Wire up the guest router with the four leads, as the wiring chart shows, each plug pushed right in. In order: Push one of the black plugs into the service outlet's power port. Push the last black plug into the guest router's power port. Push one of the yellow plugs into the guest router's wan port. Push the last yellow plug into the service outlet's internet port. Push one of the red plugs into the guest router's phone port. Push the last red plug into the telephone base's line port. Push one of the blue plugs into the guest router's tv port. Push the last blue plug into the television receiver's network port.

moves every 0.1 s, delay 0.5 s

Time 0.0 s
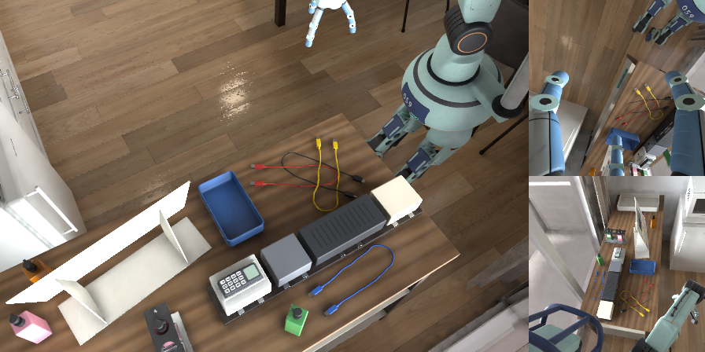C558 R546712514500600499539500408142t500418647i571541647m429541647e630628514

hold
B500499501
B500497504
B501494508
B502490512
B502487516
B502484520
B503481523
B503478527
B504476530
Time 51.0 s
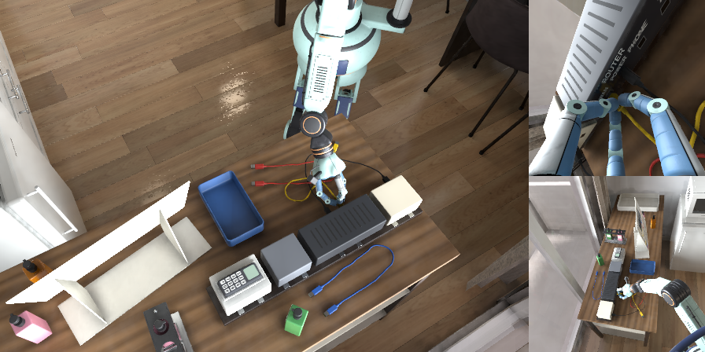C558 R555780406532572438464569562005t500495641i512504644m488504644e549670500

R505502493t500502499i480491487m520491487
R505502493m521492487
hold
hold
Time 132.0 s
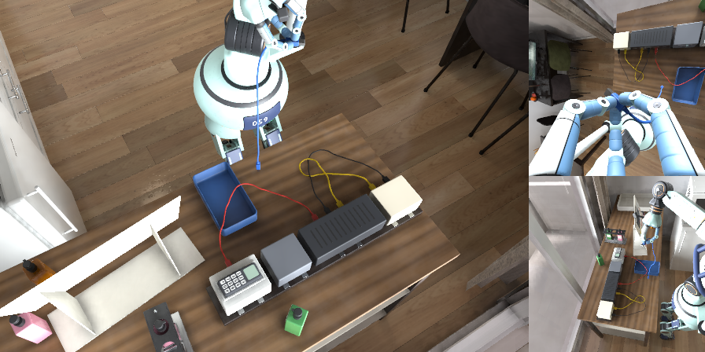C558 R515651434551586500414551501008t500491643i513504645m487504645e498625515

hold
hold
Ri491499496
hold
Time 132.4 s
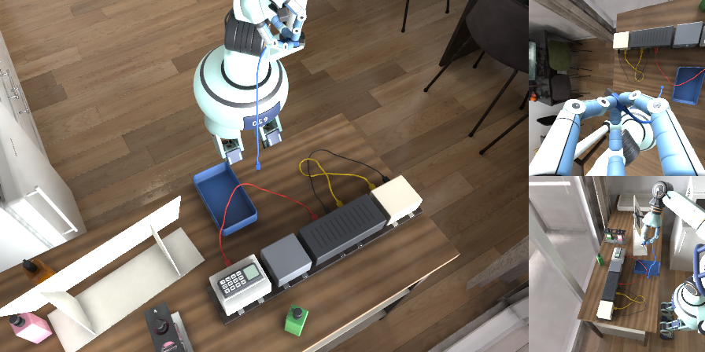C558 R515651434551586500414551501008t500491643i513504645m487504645e498625515

hold
hold
R500500499
R500500497 B498502500
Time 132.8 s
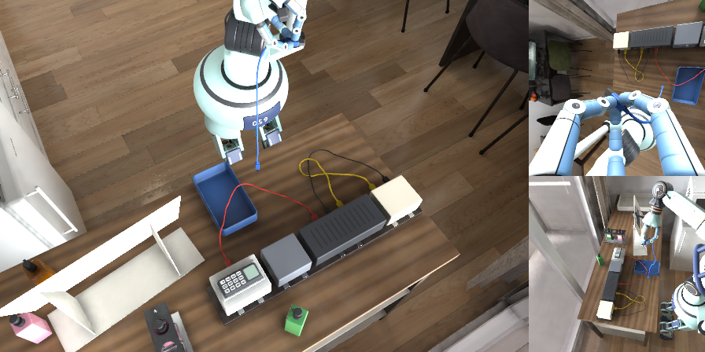C558 R515651434551586500414551501008t500491643i513504645m487504645e498625515

R499500495 B496503500
R499500494 B494504500
R499500492 B493505500
R499500490 B492506500
R499500488 B490507500
R499500487 B489508500
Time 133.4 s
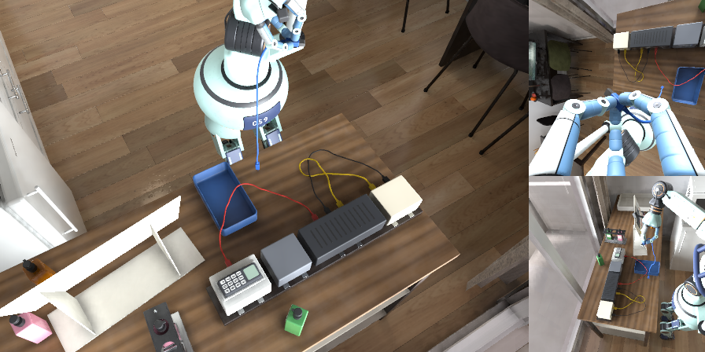C558 R515652433551586500414551501008t500491643i513504645m487504645e498625515

R498500486 B489509500
R499500486 B489509500
R499500485 B488509500
R498500484 B487509500
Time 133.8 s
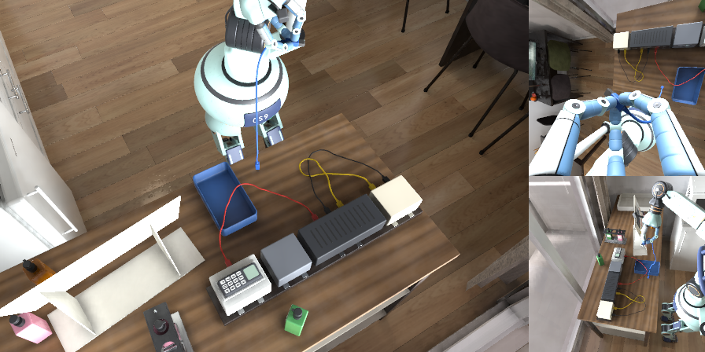C558 R515651433551586500414551501008t500491643i513504645m487504645e498625514

R498500486i491498496 B487509500
R499500485 B488510500
R499500484 B488510500
R499500485m508497496 B488509500
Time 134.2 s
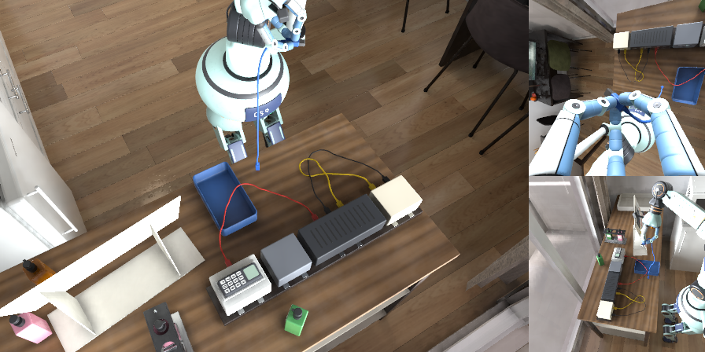C558 R515651434551586500414551501008t500491643i513504645m487505645e497625514

R498500488 B490507500
R498500488 B491507500
R499501489m509498496 B492506500
R500500491 B493505500
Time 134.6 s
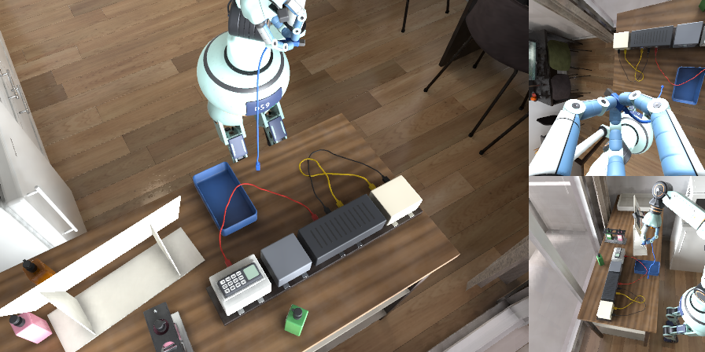C558 R515651434551586500414551501008t500491643i513504645m487504645e497627514

R499500493 B494504500
R498500495 B496503500
R499500497 B497502500
hold
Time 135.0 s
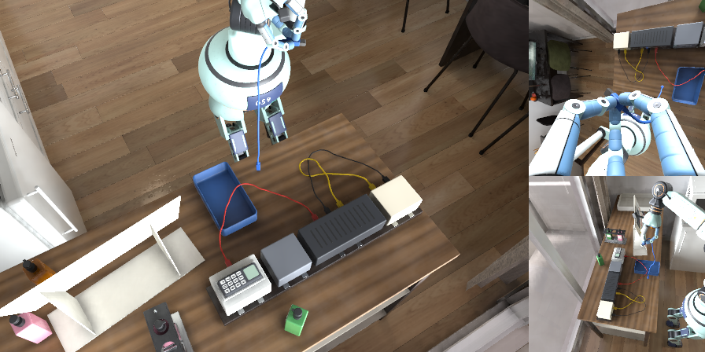C558 R515651433551586500414551501008t500491643i513504645m487504645e496628514

hold
hold
hold
hold
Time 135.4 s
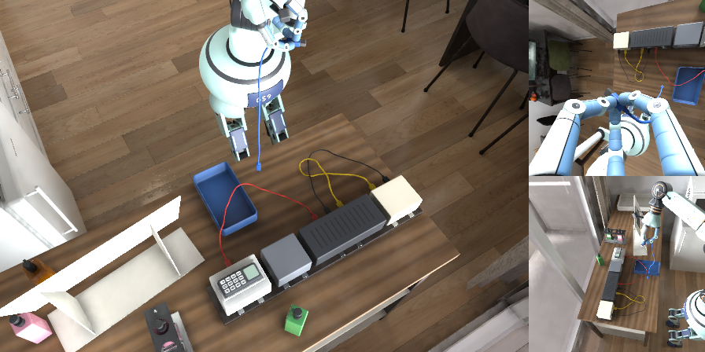C558 R515651434551586500414551501008t500491643i513504645m487504645e496628514

hold
hold
hold
hold
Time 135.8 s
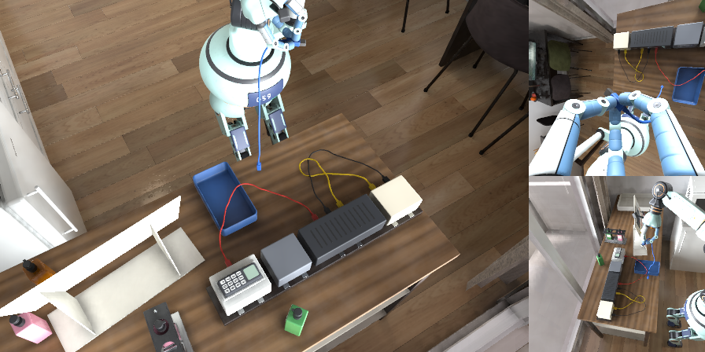C558 R515651434552586500414552501008t500491643i513504645m487504645e496628514

Rm509499496
hold
hold
hold
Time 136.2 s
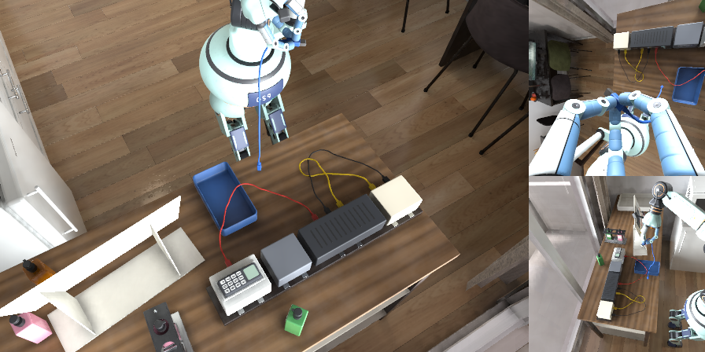C558 R515651434551586500414552501008t500491643i513504645m487504645e496628514

Rm509498496
hold
hold
hold
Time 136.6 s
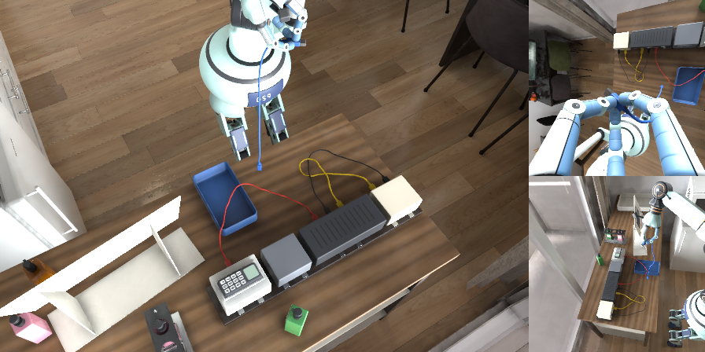C558 R515651434551586500414551501008t500491643i513504645m487504645e496628514

hold
hold
hold
hold
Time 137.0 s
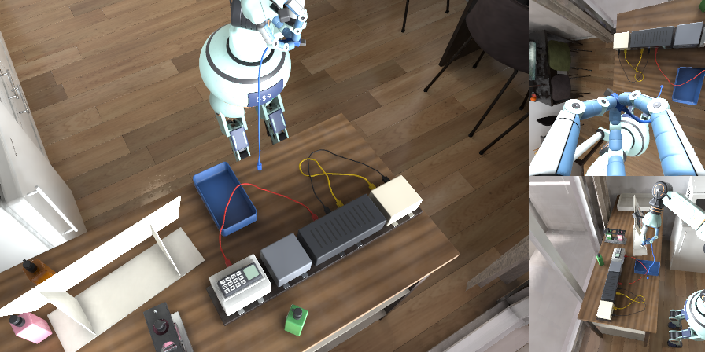C558 R515651434551586500414551501008t500491643i513504645m487504645e496628514

hold
hold
hold
Ri491498495
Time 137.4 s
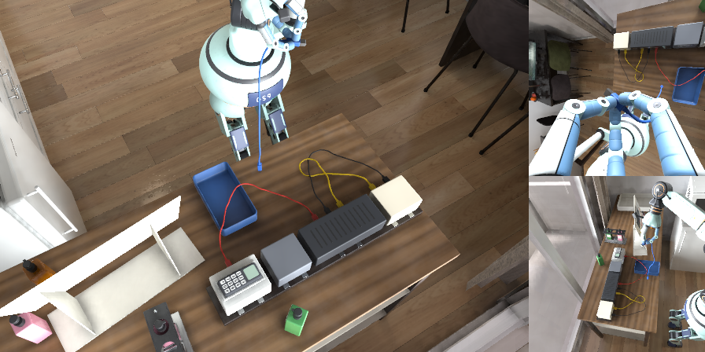C558 R515651434551586500414551501008t500491643i513504645m487504645e496628514

hold
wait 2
Ri491499496
hold
hold
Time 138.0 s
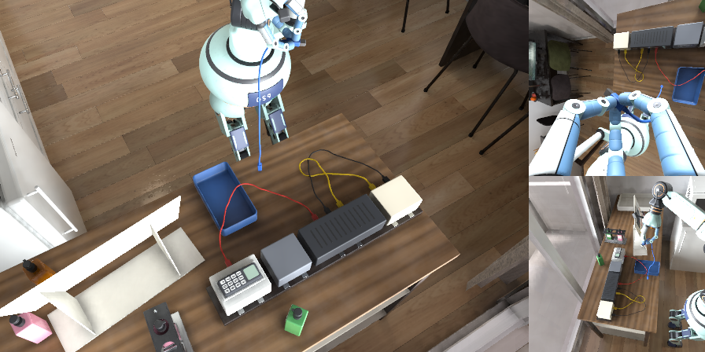C558 R515651434551586500414551501008t500491643i513504645m487504645e496628514

hold
hold
hold
hold
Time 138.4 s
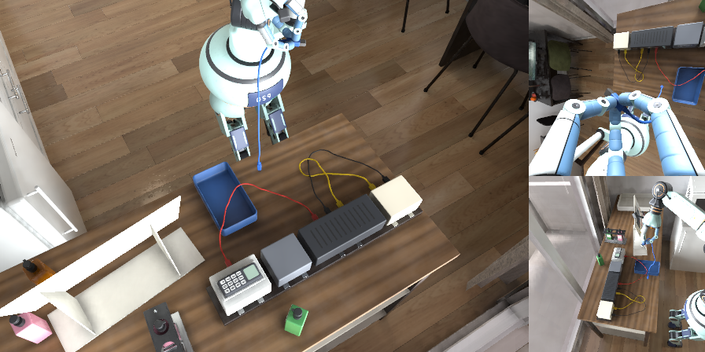C558 R515651434551586500414551501008t500491643i513504644m487504645e496628514

hold
R500508502500497500500
R501517504500494500500
R502524506500492500500
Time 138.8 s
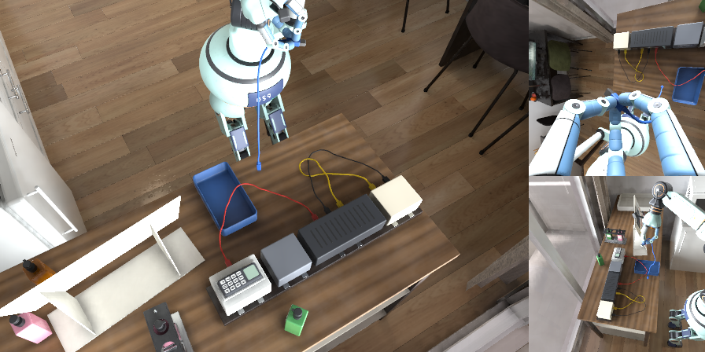C558 R515651434551586500414551501008t500491643i513504644m487504645e496628514

R505528508500491500500
R511528510500490499500
R516525511500491498500
R520524513501492497500
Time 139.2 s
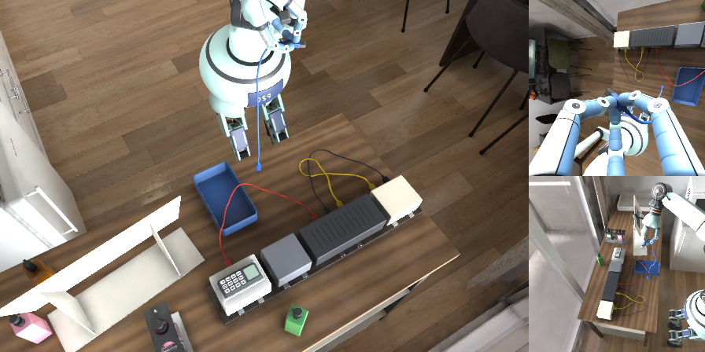C558 R515655435551586502414552497008t500491643i513504644m487504645e496628515

R524525515501493496500t499500500
R528528516501493495500t499500500
R531531516501494494500t499500500
R534537517502496493500t499500500
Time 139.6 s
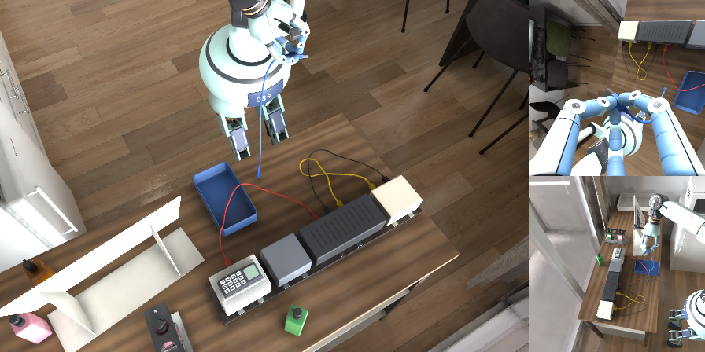C558 R518666438552585508416553486008t500491643i513504644m487504645e497628517

R536542517503499491500t499500500
R536544514503501490500t499500500
R537545512502503490500t499500500
R539545508502508490500t499500500
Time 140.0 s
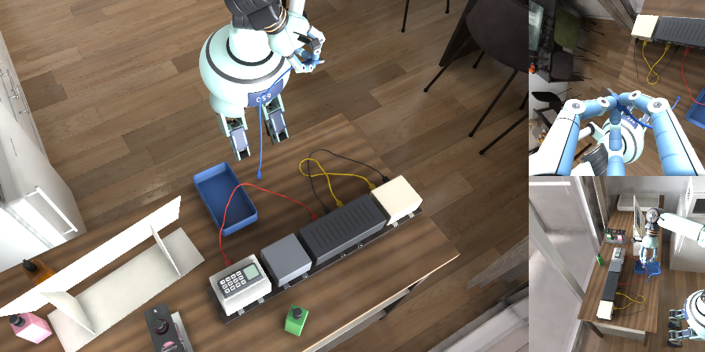C558 R530678445556581516422558478008t500491643i513504644m487504645e499627521

R539543502501513491500
R536544490501518493500
R530543479500523494500
R517542468500525496500
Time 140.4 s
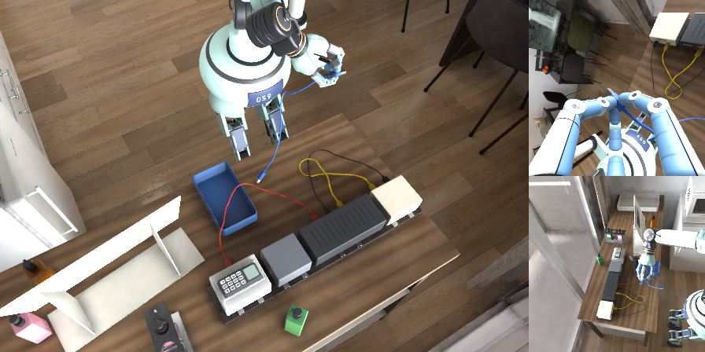C558 R548699452568571519432570480008t500491643i513504644m487504645e500627522

R502541462500526499500
R485538462500525502500
R472536465500522504500
R466536466501521505500
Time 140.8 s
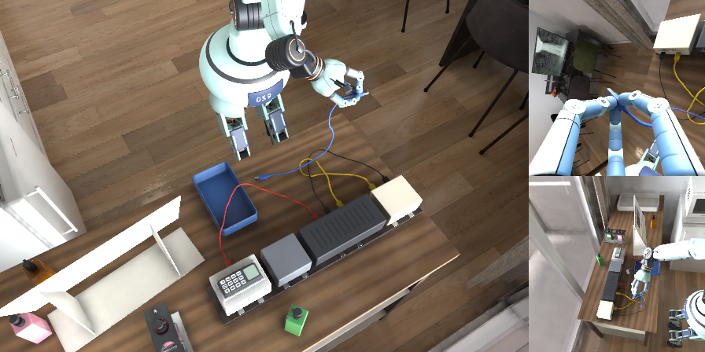C558 R564717448578562503438578498008t500491643i513504644m487504645e502628516

R464536466501520505500t500501500i492499497
R464535466501520505500
R463535466502521505500
R461535468502523505500i491498496m508498496
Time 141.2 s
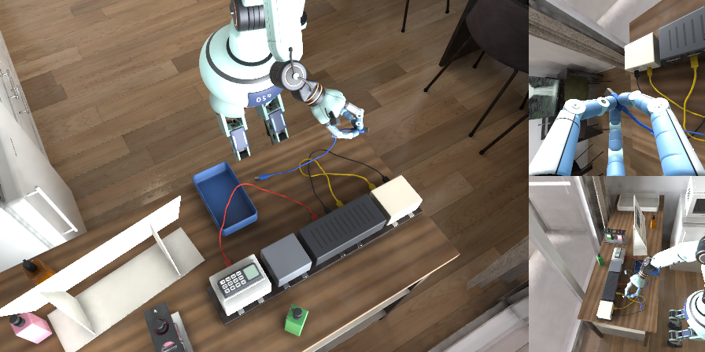C558 R561733434575563479440578519008t500491643i513504644m487504645e504631508

R462534469502524504500
R462534469503525504500
R464535469503525504500m508499497
R474535473502518503500
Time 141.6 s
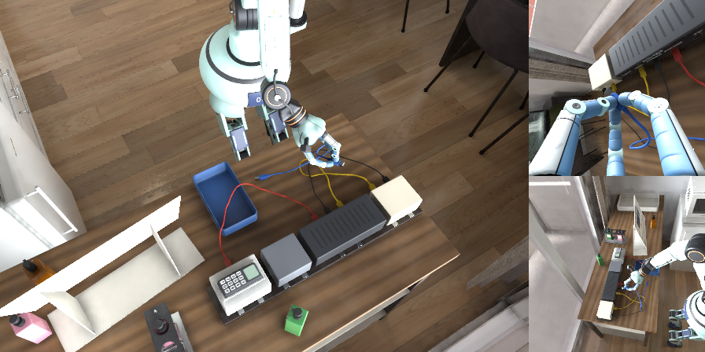C558 R543751417559569459444572541008t500491643i513504645m487504645e503638494

R486533478500510502500
R496527483499505501500m509499496
R501519488
R502510493
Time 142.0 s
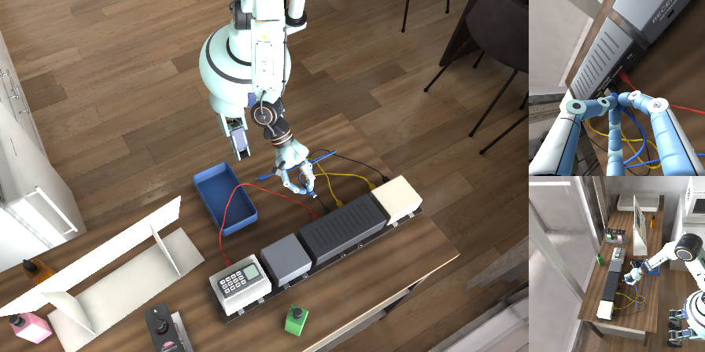C558 R529764405541574447456567560008t500491643i513504645m487504644e503643486

R501503497500501500500
R500501499
hold
hold
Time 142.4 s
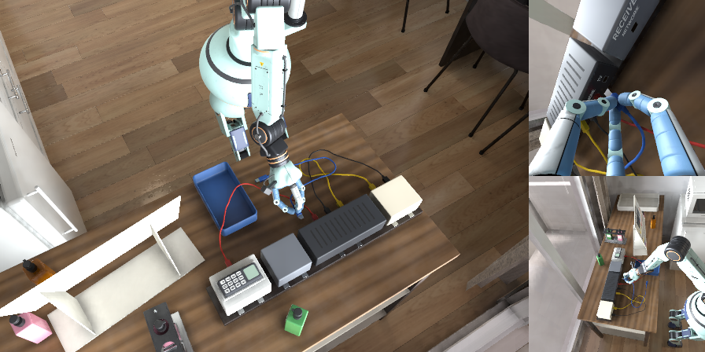C558 R524779397532575443463566566008t500491643i513504645m487504645e504654473

Ri491499496
Rm509500496
hold
Rm508499496
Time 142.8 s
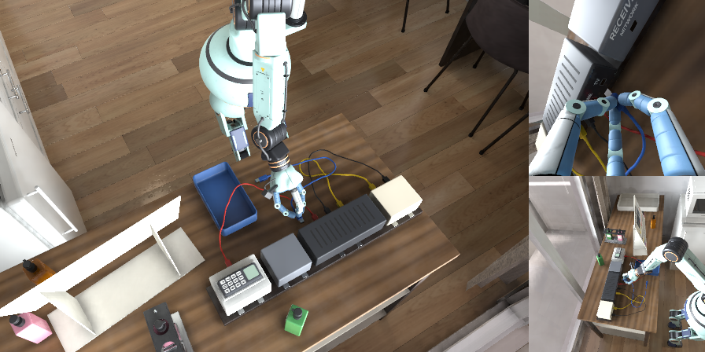C558 R524780396532575443464566566008t500491643i513504645m487504645e504655472

R500500498500499501500i492498496
R501500495
R501500494500499501500
R501501495499499501500
R501501495499498501500
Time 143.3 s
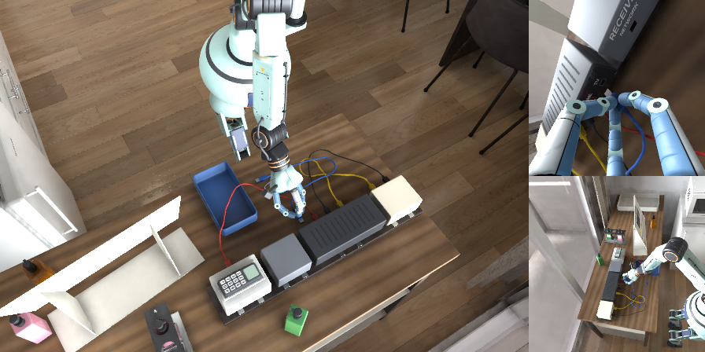C558 R524780396532575443464566566007t500491643i513504645m487504645e504655472

R501500494i492499497
R501500495
R502500496
R502501498
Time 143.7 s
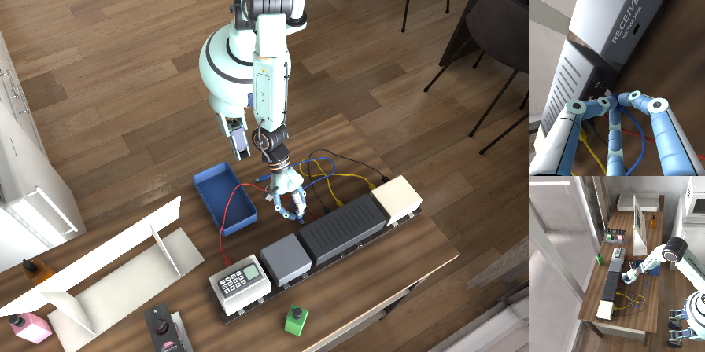C558 R524780394531576443462565565007t500491643i513504645m487504644e504656471

R502502499
R502502499
R502502498
R501500497
